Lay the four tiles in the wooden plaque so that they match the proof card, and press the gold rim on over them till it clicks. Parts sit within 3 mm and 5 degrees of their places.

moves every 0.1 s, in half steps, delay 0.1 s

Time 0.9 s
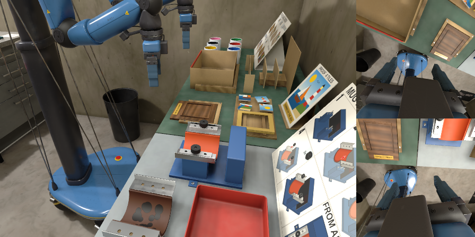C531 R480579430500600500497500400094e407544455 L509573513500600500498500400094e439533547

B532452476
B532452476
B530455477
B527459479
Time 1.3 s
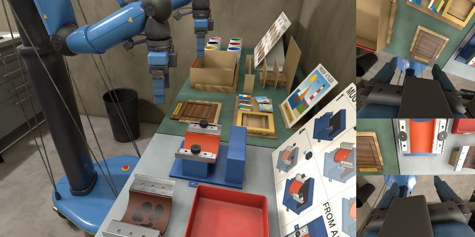C531 R486579405500600500490500400094e414544437 L520573485500600500491500400094e451532527

B524464482
B520470486
B515478489
B509487493
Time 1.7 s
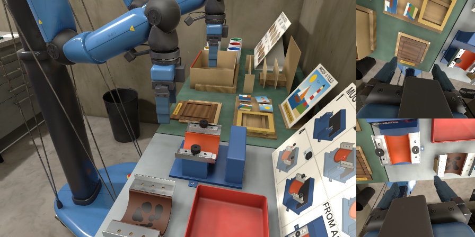C531 R490579382500600500485500401094e421544415 L529573460500600501486501401094e463532503

B504496497
B501499500
hold
B501498499
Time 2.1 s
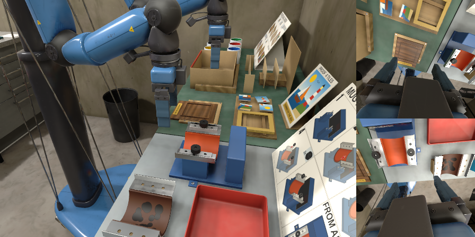C531 R490578381500600500484500401094e421544414 L529573459500600500485500401094e464532501

B502497498
B503496498
B503496498
B503495498
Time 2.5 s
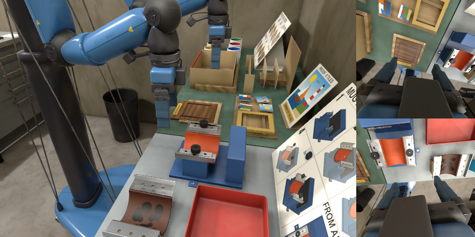C531 R490579378500600500484500401094e422544413 L530573457500600500485500401094e465532500

B504495498
B504494497
B504494497
B505493497
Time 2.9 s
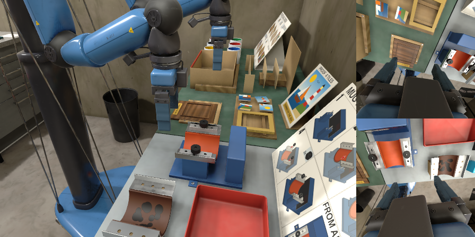C531 R491578375500600500483500401094e423544409 L531573453500600500484500401094e466532496

B506492496
B505492496
B505492496
B506492496
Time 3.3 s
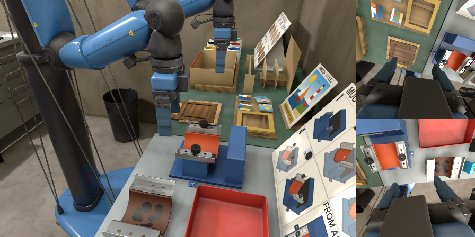C531 R492579370500600500482500402094e423544406 L533573448500600500483500401094e468532492

B506492496
B506492495
B506491495
B506491496
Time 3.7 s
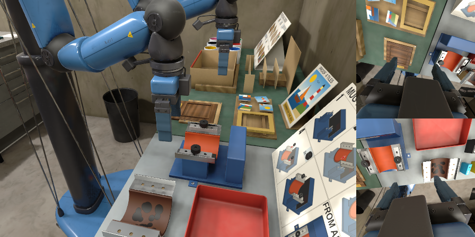C531 R492578365500600500481500402094e424544402 L534573442500600500482500402094e470532488

B506491496
B506491496
B506492496
B505492496
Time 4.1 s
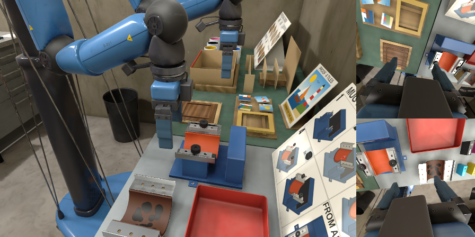C531 R493579360500600500479500402094e426544397 L536573436500600500480500402094e472532482

B505492496
B505493496
B505494496
B504494497
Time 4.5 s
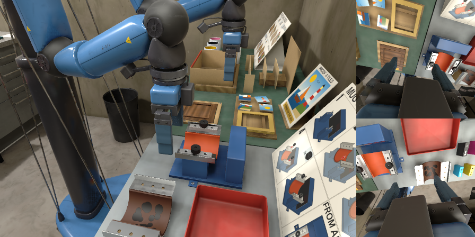C531 R493579355500600500478500402094e426544393 L537573431500600500479500402094e474532478

B504494498
B504495498
B503496497
B502496498
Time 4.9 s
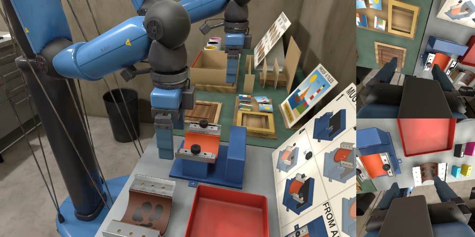C531 R493579351500600500477500403094e427544390 L538573427500600500478500402094e476532474

B502497499
L498498501 B502497499
hold
hold
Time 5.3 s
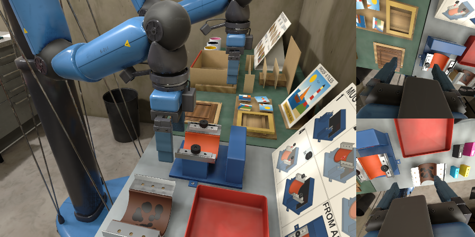C531 R493579349500600500477500403094e427544388 L538573425500600500478500402094e476532472

hold
hold
hold
hold
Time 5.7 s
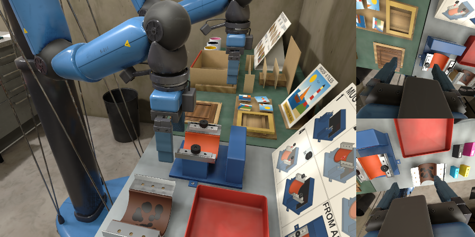C531 R493579350500600500477500403094e427544388 L538573425500600500478500402094e476532472

hold
hold
hold
hold
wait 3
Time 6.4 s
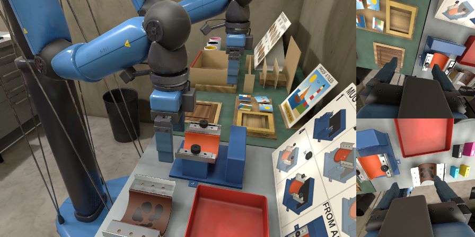C531 R493579350500600500477500403094e427544388 L538573425500600500478500402094e476532472

hold
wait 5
L505500508500500500466
L516500521500498500500
L537500547500494500500
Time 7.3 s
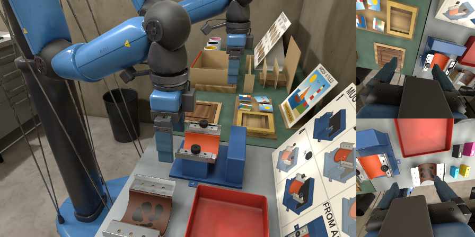C531 R493579350500600500477500403094e427544388 L539573426500600500478500402094e477532472

L560498575500490500500
L576498596498488501500
L581500605500488500500
L584502608502488499500
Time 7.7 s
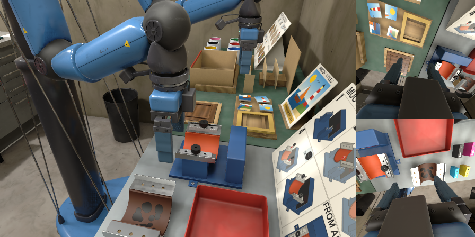C531 R493579350500600500477500403094e427544388 L553573444500600499486499401060e482531478

L585500607502488499500
L584498605500488500500
L582502606500488500500
L579516601501488497500
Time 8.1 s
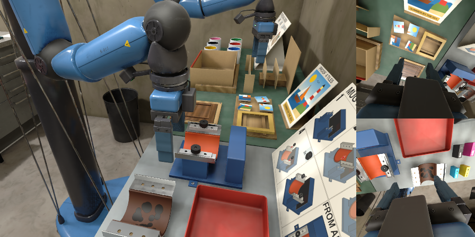C531 R493579350500600500477500403094e427544388 L571573468499600499495499400060e493526486

L575532595501490497500
L559544574502492499500
L543550553502494499500
L523542528502496499500
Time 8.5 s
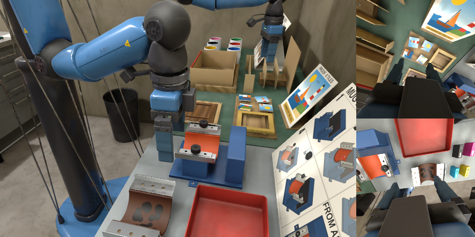C531 R493578350500600500477500403094e427544388 L586581487499600500502500400060e506516494

L509526511
L503512501
hold
hold
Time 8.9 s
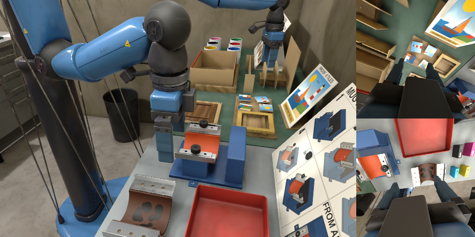C531 R493579350500600500477500403094e427544388 L588586489500600500503500400060e510511495

hold
L500502500
hold
hold
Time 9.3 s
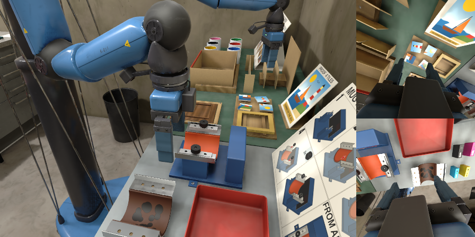C531 R493579350500600500477500403094e427544388 L588586489500600500503500400060e510511495

hold
R500502500 L498502501
R500512500e500512500 L498510501e498516501
R498526501e500528500 L500524500e498530501
R498536501e500540500 L500538500e500540500
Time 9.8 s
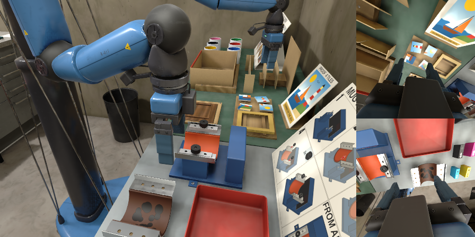C531 R493581350500600500477500403094e427545388 L588588489500600500503500400060e510513495

R500546500e500542500 L502546499e501540502
R502552499e498542501 L500552500e503540501
R500550500e498542501 L500550500e503538501
R498542501e498542501 L500542500e500542500
